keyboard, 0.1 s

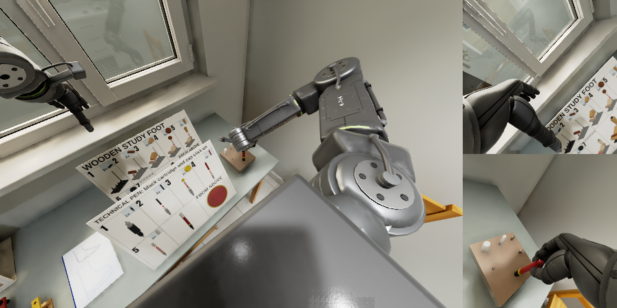R 60 569 421, -2 100 -1, 43 2 90, 5, tips 13 29 104, 20 49 106, 6 46 104, -8 35 47, -18 35 43. L -362 263 296, 0 100 0, 59 0 -81, 81, tips 13 10 103, 18 -89 104, 3 -90 105, -11 -90 102, -24 -88 86. Base. Head -36 55. Camera 705, 0 82 57, 100 0 0

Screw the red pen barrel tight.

R> w1 e6 x5 L> a1
